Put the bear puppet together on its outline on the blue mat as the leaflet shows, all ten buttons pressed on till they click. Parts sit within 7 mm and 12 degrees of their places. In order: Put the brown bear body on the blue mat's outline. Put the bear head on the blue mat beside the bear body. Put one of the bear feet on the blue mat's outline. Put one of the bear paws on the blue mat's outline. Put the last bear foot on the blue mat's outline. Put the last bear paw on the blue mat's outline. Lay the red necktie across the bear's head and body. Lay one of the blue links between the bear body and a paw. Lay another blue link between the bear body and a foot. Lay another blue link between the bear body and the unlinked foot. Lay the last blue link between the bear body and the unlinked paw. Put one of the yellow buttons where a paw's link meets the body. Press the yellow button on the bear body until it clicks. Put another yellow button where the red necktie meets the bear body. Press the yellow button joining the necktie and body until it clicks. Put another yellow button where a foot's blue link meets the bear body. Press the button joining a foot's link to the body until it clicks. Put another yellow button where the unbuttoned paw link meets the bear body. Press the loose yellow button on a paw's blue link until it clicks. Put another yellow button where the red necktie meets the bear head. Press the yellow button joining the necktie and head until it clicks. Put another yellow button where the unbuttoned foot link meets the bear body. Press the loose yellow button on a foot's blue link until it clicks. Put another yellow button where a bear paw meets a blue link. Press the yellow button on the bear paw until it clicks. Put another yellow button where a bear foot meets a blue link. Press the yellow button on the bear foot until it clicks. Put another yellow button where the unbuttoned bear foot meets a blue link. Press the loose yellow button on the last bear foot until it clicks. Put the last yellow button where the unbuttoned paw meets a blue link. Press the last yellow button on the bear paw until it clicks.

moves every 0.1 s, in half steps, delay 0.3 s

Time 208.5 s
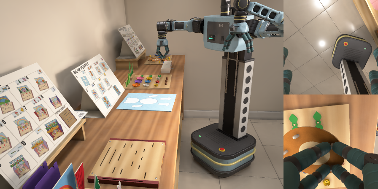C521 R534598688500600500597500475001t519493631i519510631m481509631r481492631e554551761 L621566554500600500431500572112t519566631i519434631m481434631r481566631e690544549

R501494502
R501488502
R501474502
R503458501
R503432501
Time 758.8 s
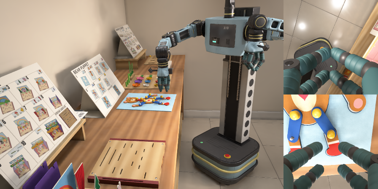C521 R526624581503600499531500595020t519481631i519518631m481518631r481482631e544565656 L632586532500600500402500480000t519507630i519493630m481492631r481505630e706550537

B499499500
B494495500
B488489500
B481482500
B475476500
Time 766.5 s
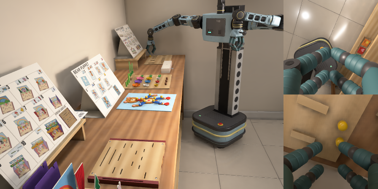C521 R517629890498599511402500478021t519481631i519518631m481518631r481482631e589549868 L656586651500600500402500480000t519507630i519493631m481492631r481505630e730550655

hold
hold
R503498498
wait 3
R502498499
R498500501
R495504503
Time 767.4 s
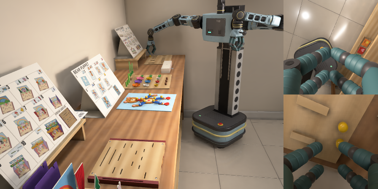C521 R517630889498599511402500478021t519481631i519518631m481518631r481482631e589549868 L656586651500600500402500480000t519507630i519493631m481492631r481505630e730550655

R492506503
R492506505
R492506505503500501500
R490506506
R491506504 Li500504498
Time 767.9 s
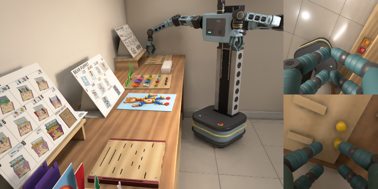C521 R516631890498599511402500478021t519481631i519518631m481518631r481482631e588549867 L656586651500600500402500480000t519507630i519493631m481492631r481505630e730550655

R492506505
R491508504
R493508504
R495510503
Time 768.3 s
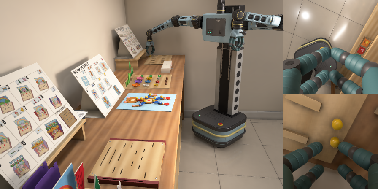C521 R514632890498599512402500478021t519481631i519518631m481518631r481482631e585551866 L656586651500600500402500480000t519507630i519493631m481492631r481505630e730550655

R498512501
R499514503
R501514502
R502514499 Li500503499
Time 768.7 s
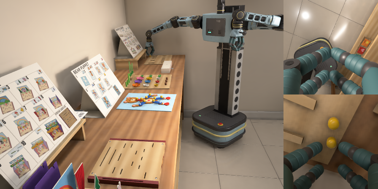C521 R513634891498599512402500478021t519481631i519518631m481518631r481482631e583553864 L656586651500600500402500480000t519507630i519494630m481492631r481505630e730550655

R503510501
R503506501
Lr500496499
hold
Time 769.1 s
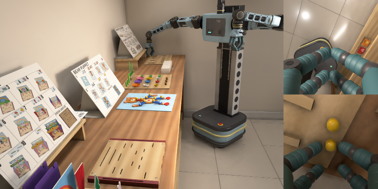C521 R512636891498599512402500478021t519481631i519518631m481518631r481482631e582554863 L656586651500600500402500480000t519507630i519494630m481492631r481505630e730550655

hold
Rt500504500i500495500m500495500r500505500
R500500500
Rt500505500
Rt500505500i500500499m500495500r500505500
Rt500505500i500501500m500495500r500505500
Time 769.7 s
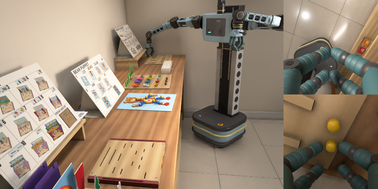C521 R513636891498599512402500478019t519482631i519518631m481518631r481482631e582554863 L656586650500600500402500480000t519507630i519493631m481492631r481505631e730550655

Rt500506500r500505500
Rt500506499m500495500r500505500
Rt500501499m500495500r500505500
Rr500505500
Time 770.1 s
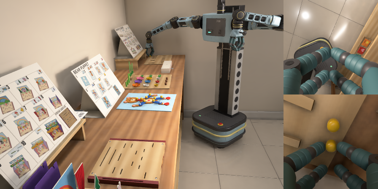C521 R513636891498599512402500478014t519486632i519516631m481512631r481488631e582554863 L656586650500600500402500480000t519507630i519493631m481492631r481505631e730550655

Rt500503499i500496499m500498499r500502499
Rt500506498i500493497m500496497r500505497
hold
Ri500494498m500496498 Lr500497498
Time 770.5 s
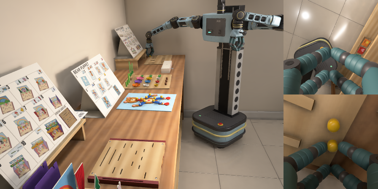C521 R513636891498599512402500478013t519488631i519518631m481507631r481493631e582554863 L656586650500600500402500480000t519507630i519493631m481492631r481505631e730550655

R500498500
hold
Rt500505499
hold
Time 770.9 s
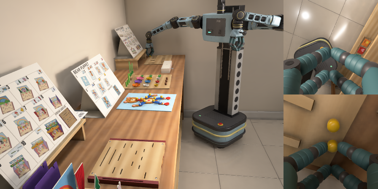C521 R513636891498599512402500478011t519489631i519516631m481507630r481494630e582554863 L656586650500600500402500480000t519507630i519493631m481492631r481505631e730550655

hold
R503496501
R503492501
R506482501
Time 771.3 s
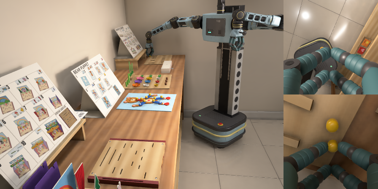C521 R512636891498599512402500478011t519490631i519517631m481507630r481494630e582554863 L656586651500600500402500480000t519507630i519493631m481492631r481505630e730550655

R509474499
R517468496
R521468491
R522472493
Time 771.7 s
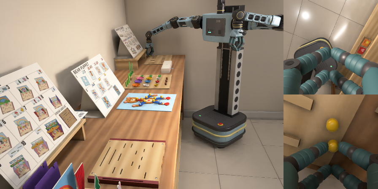C521 R512635891497599512402500478011t519490631i519517631m481507630r481494630e582554863 L656586651500600500402500480000t519507630i519493631m481492631r481505630e730550655

R518480495
R512488497
hold
hold
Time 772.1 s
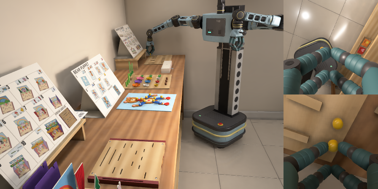C521 R515631890497599512402500478011t519490631i519517631m481507630r481494630e586550866 L656586651500600500402500480000t519507630i519493631m481492631r481505630e730550655

hold
R503484501e509504506
R502468499
R502442496
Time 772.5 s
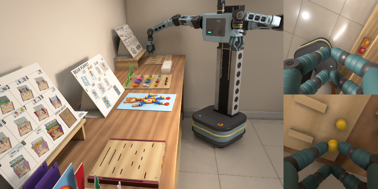C521 R516629890497599512402500478011t519490631i519517631m481507630r481494630e588549867 L656586651500600500402500480000t519507630i519493631m481492631r481505630e730550655

R505426485498498501500
R510430449498486501500
R514446408500470500500
R518468369500452500500
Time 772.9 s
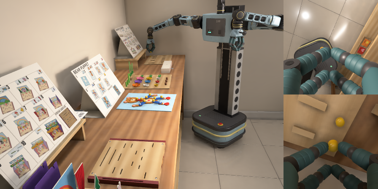C521 R516624889497599512402500478011t519490631i519517631m481507630r481494630e589549868 L656586651500600500402500480000t519507630i519493631m481492631r481505630e730550655

R522484346499440498500
R523494333499434498500
R524500327499432498500e500500500
R526500326497434499500e488510496
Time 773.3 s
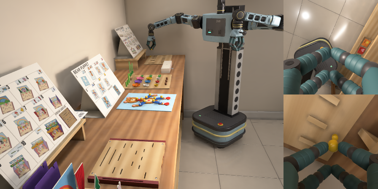C521 R518616875495599512408500462011t519490631i519517631m481507630r481494630e595545871 L656586651500600500402500480000t519507630i519493631m481492631r481505630e730550655

R526502326497436499500
R526502326497436499500
R523502326497438499500 Li500504498
R523502326497440499500
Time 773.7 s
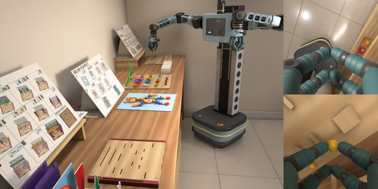C521 R521615848491599510427500431011t519490631i519517631m481507630r481494630e596544871 L656586650500600500402500480000t519507630i519493631m481492631r481505630e730550655

R524502327497442499500 Lr500496499
R524500327497442499500
R524500327498444501500
R524500327498448501500
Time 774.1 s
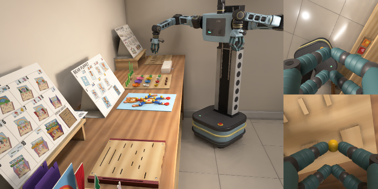C521 R525616820489599506455500411011t519490631i519517631m481507630r481494630e589547868 L656586650500600500402500480000t519507630i519494630m481492631r481505630e730550655

R523500328498452501500
R524500330500454500500e420548394
R524500330500458500500e425538384
R524502330498462501500e433532374
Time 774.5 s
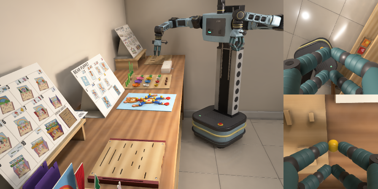C521 R529616792488599502484500401011t519490631i519517631m481507630r481494630e576554858 L656586650500600500402500480000t519507630i519494630m481492631r481505631e730550655

R524502330498468501500e443530363
R524502330498470501500
R524504330498472501500
R523504328498466501500
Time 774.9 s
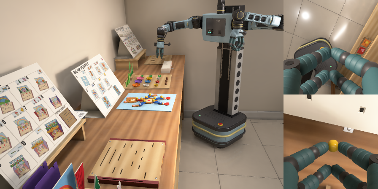C521 R532617764488599500507500400011t519490631i519517631m481507630r481494630e564561840 L656586650500600500402500480000t519507630i519494630m481492631r481505631e730550655

R524506330498460501500
R524508330498454501500
R523510333497454502500
R520514349497462502500
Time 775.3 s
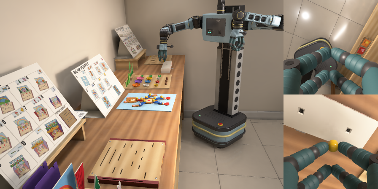C521 R536617737489599498524500403011t519490631i519517631m481507630r481494630e558565816 L656586650500600500402500480000t519507630i519494630m481492631r481505631e730550655

R518514369497474502500 Li500503498r500497498
R514514403 Li500503498
R509512432 Li500503498
R504508462 Li500503499
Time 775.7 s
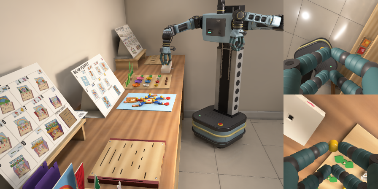C521 R540619710490599495546500411011t519490631i519517631m481507630r481494630e560566791 L656586650500600500402500480000t519507630i519494630m481492631r481505631e730550655

R500506481
R500502493
hold
hold
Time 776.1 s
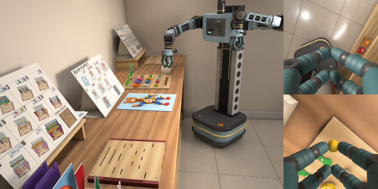C521 R541621698490599494550500413011t519490631i519517631m481507630r481494630e566566777 L656586650500600500402500480000t519506630i519493630m481492631r481505630e730550655

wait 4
R499500506 Li500504499
hold
R499500506
hold
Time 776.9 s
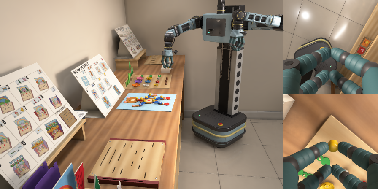C521 R541621698489599494549500413011t519490631i519517631m481507630r481494630e567566776 L656586650500600500402500480000t519506630i519493630m481492631r481505630e730550655

R500498504
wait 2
B501501500
B505505500
B511510500
B517516500
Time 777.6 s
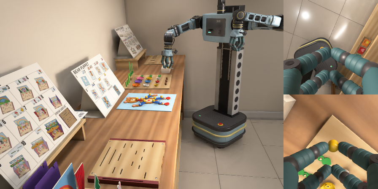C521 R541621698489599494549500413011t519490631i519517631m481507630r481494630e566566776 L656586650500600500402500480000t519507630i519493631m481492631r481505630e730550655

B523521500
B528526499
B532530499
B537534499
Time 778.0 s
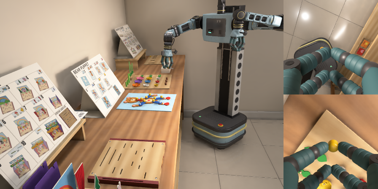C521 R540621693489599493549499413011t519490631i519517631m481507630r481494630e565566770 L655586645500600500402500480000t519507630i519493631m481492631r481505630e729550650

B541538500
B545542500
B548544499
B550546499
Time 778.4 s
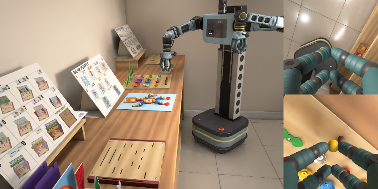C521 R536621675489599493549500413011t519490631i519517631m481507630r481494630e562566753 L651586627500600500402500480000t519507630i519493631m481492631r481505630e725550632

B552548500
B553550500
B553550499
B553549499
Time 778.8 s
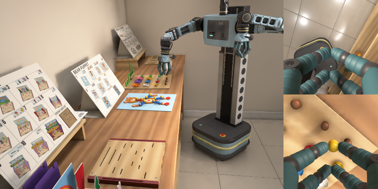C521 R530621648489599494549500413011t519490631i519517631m481507630r481494630e556566726 L645586600500600500402500480000t519507630i519493631m481492631r481505630e719550605

Lr500496499 B553548499
B551547499
B549546499
B546543500
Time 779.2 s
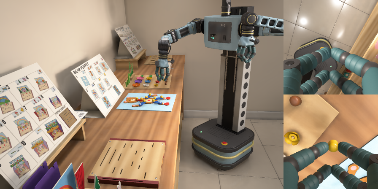C521 R524621618489599494549500413011t519490631i519517631m481507630r481494630e550566696 L639586569500600500402500480000t519507630i519493631m481492631r481505630e713550574

B543540500
B539536500
B535532499
B530528499
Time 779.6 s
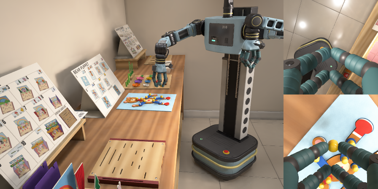C521 R518621590489599494549500413011t519490631i519517631m481507630r481494630e544566668 L633586541500600500402500481000t519507630i519493631m481492631r481505631e707550546

B525523500
B519518500
B514513500
B508507500
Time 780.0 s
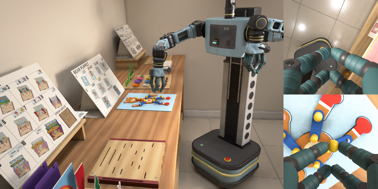C521 R513622570489599494549500413011t519490631i519517631m481507630r481494630e540566648 L628586521500600500402500481000t519507630i519493631m481492631r481505631e703550526

hold
hold
Li500503498
hold
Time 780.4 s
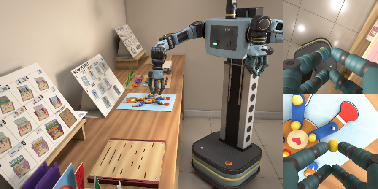C521 R512621561489599494549500413011t519490631i519517631m481507630r481494630e538566640 L627586512500600501402500481000t519507630i519493631m481492631r481505631e701550517

Lr500497498
hold
Li500503499
hold
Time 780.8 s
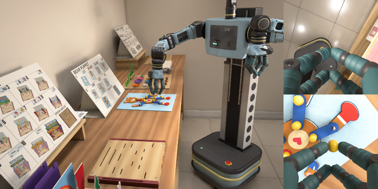C521 R512621562489599494549500413011t519490631i519517631m481507630r481494630e538566640 L627586513500600500402500481000t519506630i519493630m481492631r481505631e701550517

hold
hold
R502508503
R504516502502498499500
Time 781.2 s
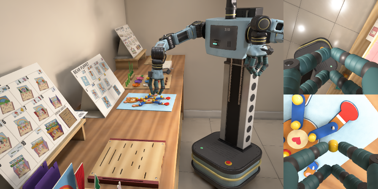C521 R512621562489599494549500413011t519490631i519517631m481507630r481494630e538566640 L627586513500600500402500481000t519506630i519493630m481492631r481505630e701550517

R505526504
R507532503
R507530503
R507524503 Li500504499
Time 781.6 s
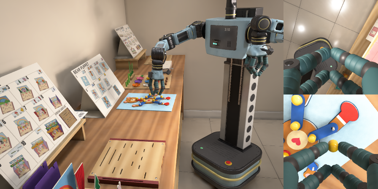C521 R512622562489599494549500413011t519490631i519517631m481507630r481494630e538566639 L627586513500600500402500481000t519506630i519493630m481492631r481505630e701550517

R504514502
hold
hold
hold
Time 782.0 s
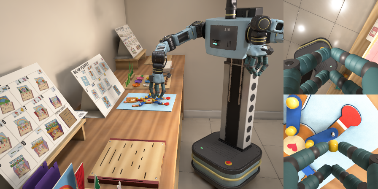C521 R513627562490599495549500413011t519490631i519517631m481507630r481494630e539568639 L627586513500600500402500481000t519506630i519493630m481492631r481505630e701550517

hold
R502502503
R502506503
R502512503498500501500
R502514503
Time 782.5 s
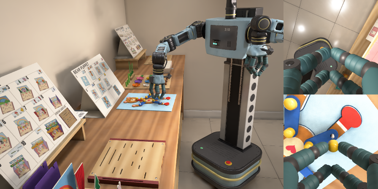C521 R513628562490599494549500413011t519490631i519517631m481507630r481494630e539568639 L627586513500600500402500481000t519507630i519493631m481492631r481505630e701550517

R502514503
R502514503
R502514503
R502514503
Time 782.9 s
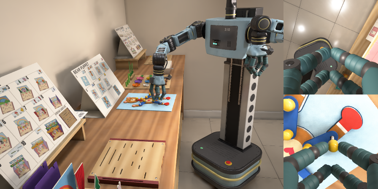C521 R513630562489599494549500413011t519490631i519517631m481507630r481494630e539569639 L627586513500600500402500481000t519507630i519493631m481492631r481505630e701550517

R502512503
R499510503
R499508503
R501506502
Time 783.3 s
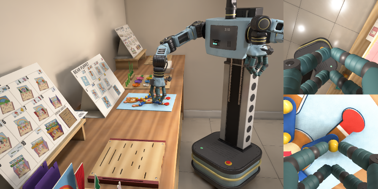C521 R513633562489599494549500413011t519490631i519517631m481507630r481494630e540570639 L627586513500600500402500481000t519507630i519493631m481492631r481505630e701550517

R502504503
hold
hold
hold
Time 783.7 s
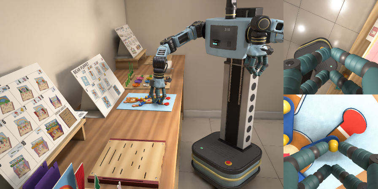C521 R513634562489599494549500413011t519490631i519517631m481507630r481494630e540571639 L627586513500600500402500481000t519507630i519493631m481492631r481505630e701550517

R500498500t500504499i500496499m500497499r500503499
R502496499t500501500i500499500m500499500r500501500
R502492496t500499500i500501500m500501500r500499500
R503488498t500497500i500503500m500503500r500497500 Lr500496499
R502482499t500495500i500505500m500505500r500495500
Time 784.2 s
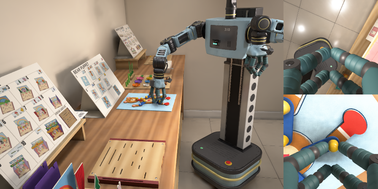C521 R513634562489599494549500413011t519490631i519517631m481507630r481494630e540571639 L627586513500600500402500481000t519507630i519493631m481492631r481505630e701550517

R501480502t500490499i500508499m500510500r500489500
Rt500493499i500504499m500510500r500489500 Li500503498
Rt500496500i500499500
Ri500496500
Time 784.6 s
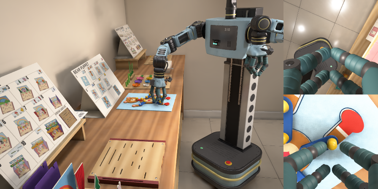C521 R514633561489599494549500413019t519486632i519521631m481511631r481491631e540571638 L627586513500600500402500481000t519507630i519493631m481492631r481505631e701550517

hold
Li500503499
hold
R500496504t500506499i500495500m500496500r500504500
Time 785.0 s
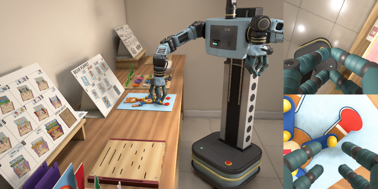C521 R514631561489599494549500413025t519480631i519521631m481519631r481481631e540570638 L627586513500600500402500481000t519506630i519493630m481492631r481505631e701550517

hold
Rt500506500i500495500
Rt500504500i500495500m500496500r500504500
R501502502t500504500i500495500m500496500r500504500
R501506502t500505500i500495500
R501510502t500504500i500495500m500496500r500504500
